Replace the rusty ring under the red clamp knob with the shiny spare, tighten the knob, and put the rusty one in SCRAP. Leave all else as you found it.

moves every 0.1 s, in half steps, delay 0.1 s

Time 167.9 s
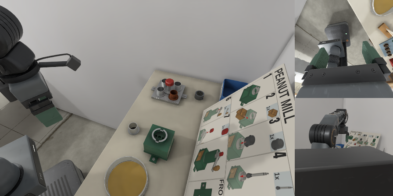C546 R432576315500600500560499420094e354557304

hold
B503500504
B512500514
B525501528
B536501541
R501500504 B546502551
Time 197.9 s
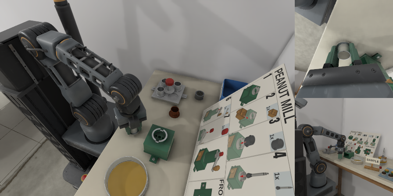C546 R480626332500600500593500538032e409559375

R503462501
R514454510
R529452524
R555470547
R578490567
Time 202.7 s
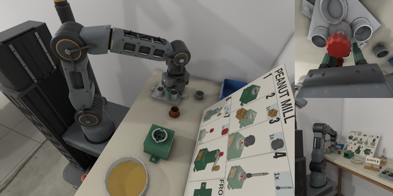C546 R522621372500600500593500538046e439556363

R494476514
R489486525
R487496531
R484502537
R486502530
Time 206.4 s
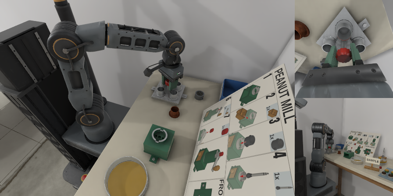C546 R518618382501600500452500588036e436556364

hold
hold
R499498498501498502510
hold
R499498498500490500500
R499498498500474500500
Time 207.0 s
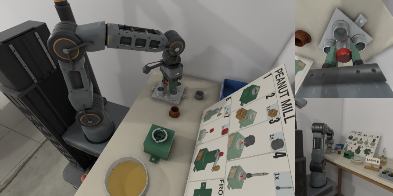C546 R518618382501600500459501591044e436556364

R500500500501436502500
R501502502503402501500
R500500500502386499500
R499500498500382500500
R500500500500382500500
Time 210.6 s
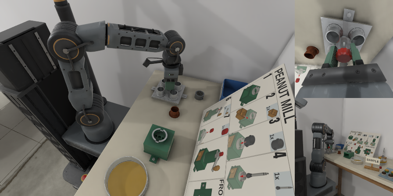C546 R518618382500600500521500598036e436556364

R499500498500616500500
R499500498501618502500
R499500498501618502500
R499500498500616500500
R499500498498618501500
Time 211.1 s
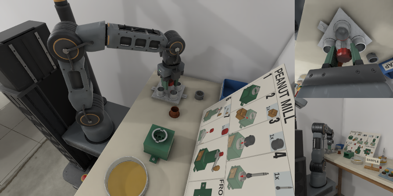C546 R518618382500600500593500537036e436556364

R499500498499620503500
R499500498499616503500
R499500498499618503500
R499500498501618502500
R499500498501618502500
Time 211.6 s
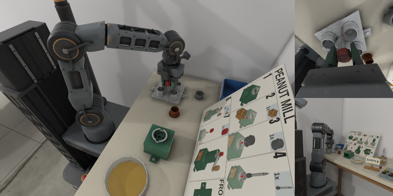C546 R518618382501600500565499424036e436556364

R499500498501618502500
R499500498501618502500
R499500498501616502500
R499500498501618502500
R499500498501618502500
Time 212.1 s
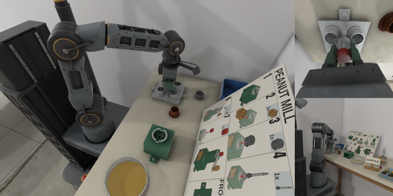C546 R518618382500600500460500408036e436556364

R499500498501618502500
R499500498501618502500
R499500498500618500500
R499500498500618500500
R499500498501616502500
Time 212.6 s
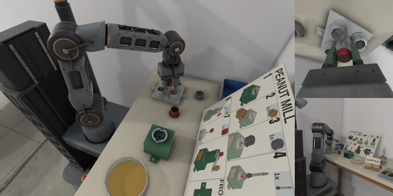C546 R518618382500600500401500485036e436556364

R499500498499618503500
R499500498499612503500
R499500498501592502500
R499500498501566502500
R500500500501536502500
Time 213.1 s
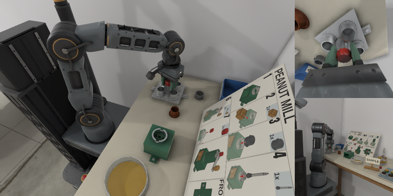C546 R518618382500600500435500576036e436556364

hold
hold
R500500500501504502516
hold
R500500500500502500500
hold
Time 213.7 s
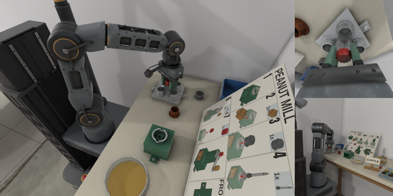C546 R518618382500600500439500579036e436556364

hold
hold
R500498500
R500490500
R500478500
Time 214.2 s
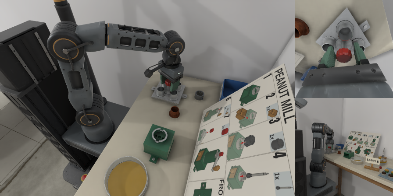C546 R518618382500600500440500580052e436556364

R500464500
R503454495
R503460470500496500500
R504474442500492500500
R507488416500484500500
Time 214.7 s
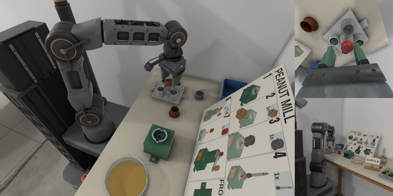C546 R518608377500600500438500579052e435556363

R511498402500478500500
R511502402500476500500
R507508412500476500500
R504520440498482501500
R502530468498488501500
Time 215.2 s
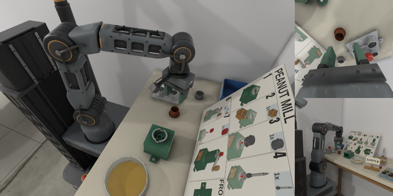C546 R520609353500600501424499565052e436556362

R502532487
R501526496
R500518500
R501512502
R500508500
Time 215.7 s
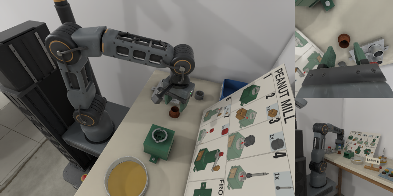C546 R521616350500600500421500562052e437556361

hold
hold
hold
R500516500
R498530501
R498538501
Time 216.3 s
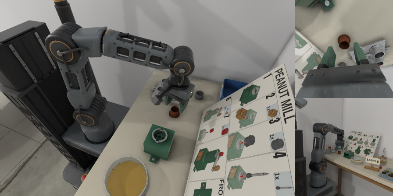C546 R521618350500600500421500562052e438556361

R500536500
R500530500
R500522500
R500510500
hold
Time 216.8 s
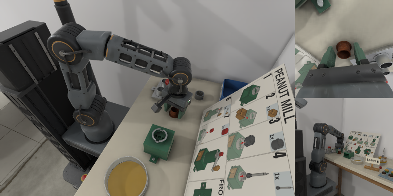C546 R521626350500600500421500562052e439556361

hold
hold
R500500500500500500473
hold
hold
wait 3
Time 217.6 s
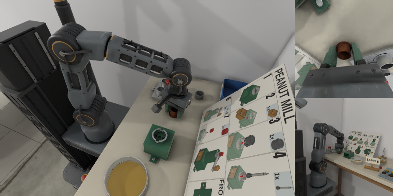C546 R520627350500600500421500562033e439556361

hold
hold
R500496500
R500486500
R500474500
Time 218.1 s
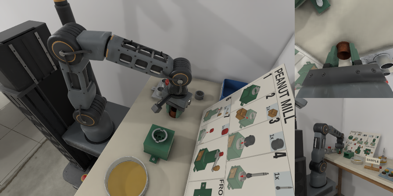C546 R520626350500600500421500562032e439556361

R500462500
R504446501499488498500
R513434502499470496500
R537436511501452496500
R572450523500434494500
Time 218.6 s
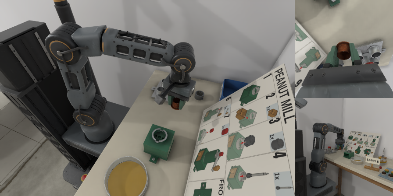C546 R523612351502600500413502549032e437556361

R598470530498426492500
R607488533498424492500
R612498535495422491500
R614504535495422491500
R612502535495422491500
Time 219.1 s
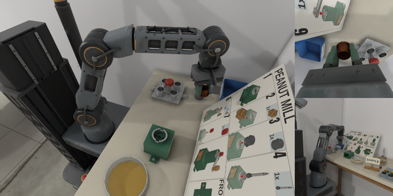C546 R553606361508600500404508473032e465564361

R612502535493424490500
R603502532493428490500
R586504525493434490500
R572502521493440490500
R558502517491446486500
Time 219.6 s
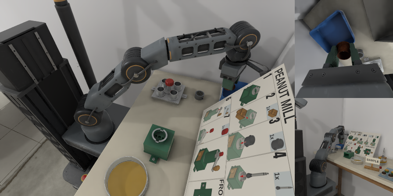C546 R576606368515599501437510423032e485579364

R544504513490454482500
R523504507494472489500
R507510502
hold
hold
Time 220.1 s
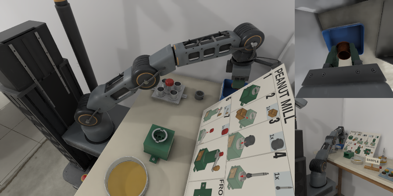C546 R584608370523597501462510408032e493588365

R500500500
hold
R500502500501500502500
R498516501500500506500
R497534499499500511500
R497548499
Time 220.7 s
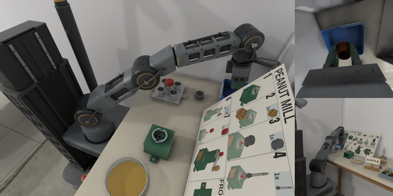C546 R584611370520598501461509408032e494589365

R497552499
R498548501500500500500
R500542500
R500528500
R498512501
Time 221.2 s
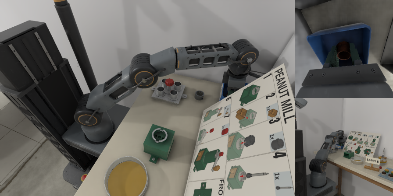C546 R584623370517598501461508408032e491585365

R500506500
hold
hold
R500502500500500500514
hold
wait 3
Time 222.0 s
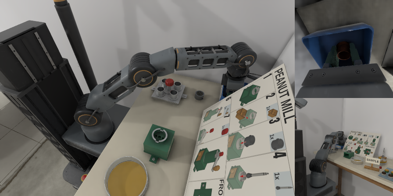C546 R584625370518598501461508408032e491585365

hold
hold
hold
R500494500
R500484500
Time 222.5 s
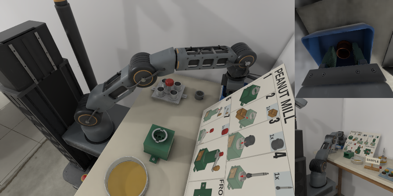C546 R584624370518598501461508408046e491585365

R500466500
R502444499
R502426499501500496500
R497420499500500487500
R489416499500500485500
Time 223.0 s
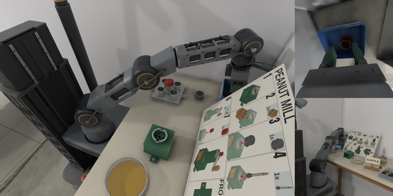C546 R584611370520598501462509408046e493588365

R474414498501500489500
R460430498500500500500
R444452497500500513500
R447478498500500519500
R457492497
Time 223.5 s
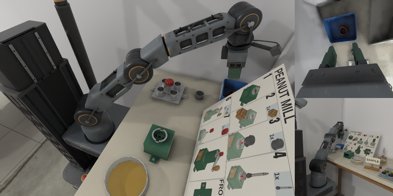C546 R572592370519598501461509408046e486580365

R472500498
hold
hold
hold
hold
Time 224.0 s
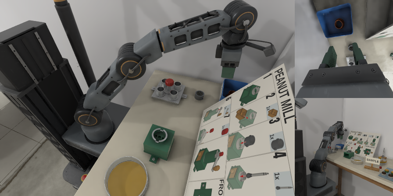C546 R569592370518598501461508408046e482575365

hold
hold
hold
hold
hold
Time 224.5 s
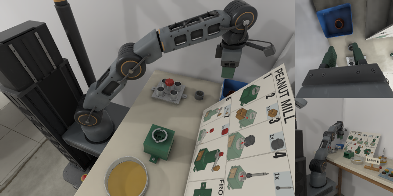C546 R569592370518598501461508408046e482575365

hold
hold
hold
hold
hold
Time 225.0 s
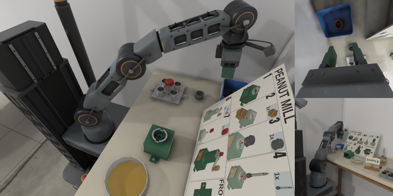C546 R569592370518598501461508408046e482575365

done
